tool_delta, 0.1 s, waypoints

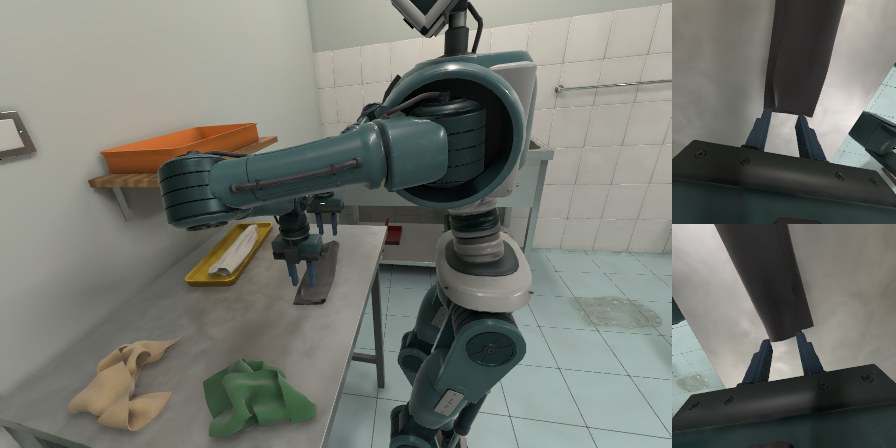R -72 444 903, -1 100 -1, -97 -1 23, 34. L -126 445 641, 0 100 0, 98 0 -22, 34. Base. Camera 1330, -4 42 91, 99 10 0

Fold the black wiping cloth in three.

R502500500500500484506 L502500500500500514506 B500500500
